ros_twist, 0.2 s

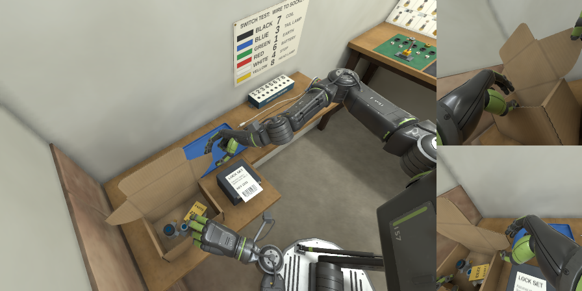R 573 -185 175, 50 61 -61, 78 -63 1, 38, tips 15 20 124, 24 73 125, 7 73 125, -10 40 66, -21 39 59. L 573 14 111, 82 -19 -55, -56 -6 -82, 19, tips 16 -32 124, 24 -66 125, 6 -66 125, -10 -40 66, -22 -39 60. Base. Camera 417 166 758, 21 -55 -81, -96 -27 -7

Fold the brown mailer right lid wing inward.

right_twist: {linear: {x: 0.013, y: 0.064, z: -0.048}, angular: {x: 0.00, y: 0.00, z: 0.00}}
right_gripper: {position: 0.038}
right_thumb: {thumb_x: 0.000, thumb_y: 0.000, thumb_z: 0.000}
right_index: {index_x: 0.000, index_y: 0.000, index_z: 0.000}
right_middle: {middle_x: 0.000, middle_y: 0.000, middle_z: 0.000}
right_ring: {ring_x: 0.000, ring_y: 0.000, ring_z: 0.000}
right_little: {little_x: 0.000, little_y: 0.000, little_z: 0.000}
left_twist: {linear: {x: 0.002, y: 0.001, z: -0.001}, angular: {x: 0.00, y: 0.00, z: 0.00}}
left_gripper: {position: 0.036}
left_thumb: {thumb_x: 0.000, thumb_y: 0.010, thumb_z: 0.001}
left_index: {index_x: 0.000, index_y: 0.000, index_z: 0.000}
left_middle: {middle_x: 0.000, middle_y: 0.000, middle_z: 0.000}
left_ring: {ring_x: 0.000, ring_y: 0.000, ring_z: 0.000}
left_little: {little_x: 0.000, little_y: 0.000, little_z: 0.000}
cmd_vel: {linear: {x: 0.000, y: 0.000}, angular: {z: 0.00}}
